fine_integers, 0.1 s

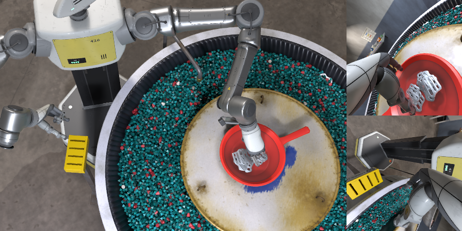R 379 -132 302, 42 64 -64, -89 16 -42, 56, tips 10 1 134, 16 100 137, 6 47 80, -11 43 71. L 593 556 268, -2 25 -97, -99 -13 -1, 68, tips 9 6 134, 16 -108 135, 7 -47 80, -11 -43 71. Base. Camera 1008 78 1885, -35 12 -93, 20 98 5
37929,-13190,30218,-16157,16012,2170,5637,1041,65,13394,1614,9978,13696,628,4665,8029,-1067,4348,7134,59261,55611,26801,-22237,19454,2648,6773,929,628,13390,1625,-10828,13520,653,-4702,8038,-1108,-4341,7139,0,0,0

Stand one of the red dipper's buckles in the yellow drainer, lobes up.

39250,-10923,30226,-17230,14821,809,5452,1032,262,13396,1639,9912,13531,698,4652,8093,-1047,4361,7155,59658,53624,22746,-21509,19308,3191,6778,974,614,13400,1621,-10832,13517,655,-4701,8029,-1110,-4341,7131,16,-2,-3
